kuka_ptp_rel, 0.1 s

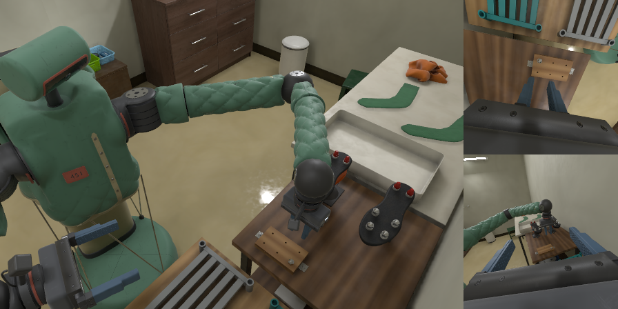R joints 53 35 -17 127 -81 61 -10, 621 -82 406, 17 98 -7, 98 -17 9, 110. L joints 100 58 -87 109 -82 99 -34, 728 326 176, 0 0 -100, -100 -8 0, 27. Torso joints 482. Camera 969 -133 928, -53 48 -70, 66 75 1

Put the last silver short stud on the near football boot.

L: PTP_REL {A1 -1.52, A2 -0.14, A3 -0.58, A4 0.25, A5 -1.42, A6 -1.55, A7 6.16}
